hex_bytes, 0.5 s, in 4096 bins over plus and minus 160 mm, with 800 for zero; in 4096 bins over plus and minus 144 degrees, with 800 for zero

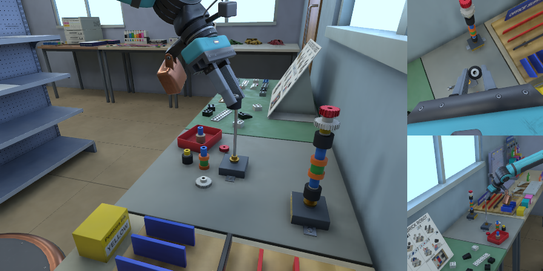R 57 139 472, 48 82 -31, -53 0 -85, 28. Camera 351, -1 43 90, 100 2 0

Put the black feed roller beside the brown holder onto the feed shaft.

7DE5C369A800800800C90
